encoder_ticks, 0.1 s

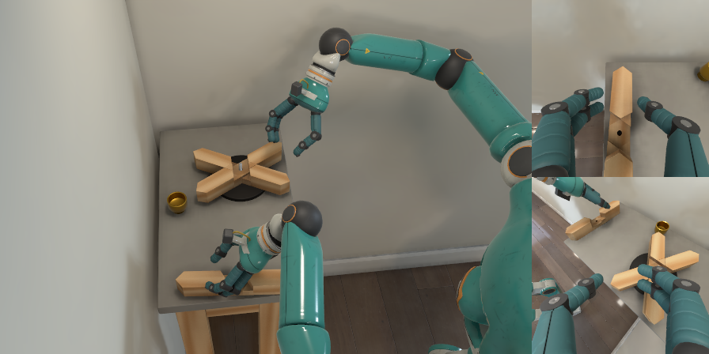R joints 73 82 -27 92 -64 73 -129, 578 -267 147, 29 64 -71, 91 -41 0, 47, tips 0 -33 146, 12 32 147, -12 32 146. L joints 107 37 -68 92 -137 96 0, 649 41 70, 67 18 -72, 28 -96 1, 47, tips 0 33 146, 12 -31 147, -12 -31 147. Torso joints 393. Base. Camera 417 574 1047, 15 -62 -77, -97 -24 0
2882,2983,1746,3090,1321,2875,582,47,0,-33,146,12,32,147,-12,32,146,3267,2466,1276,3098,491,3137,2052,47,0,33,146,12,-31,147,-12,-31,147,393,0,0,2048

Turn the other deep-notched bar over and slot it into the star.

2882,2983,1746,3090,1321,2875,582,48,0,-32,146,12,31,147,-12,31,146,3249,2455,1260,3071,471,3107,2051,47,0,32,146,12,-32,147,-12,-32,147,393,0,0,2048
